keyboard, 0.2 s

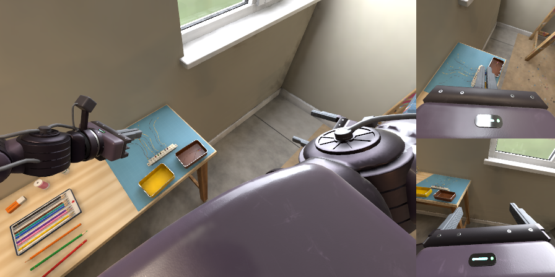R 323 464 357, -67 32 67, 64 -21 74, 110. L -203 405 287, 37 65 66, 87 0 -50, 3. Base. Camera 690, 0 83 55, 100 0 0

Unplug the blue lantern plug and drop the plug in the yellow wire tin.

L> d8 f2 s16 x3
